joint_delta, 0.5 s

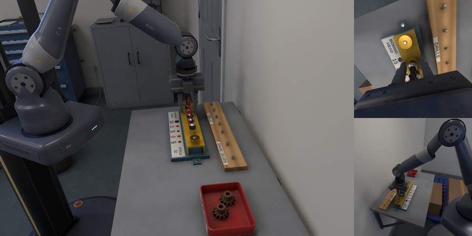R joints -33 44 83 0 53 93, 466 262 66, 0 0 -100, 87 50 0, 37. Torso joints 531. Base. Camera 815 -479 502, -41 76 -50, 90 44 -7

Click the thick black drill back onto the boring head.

R499417479500604501540 B500500500
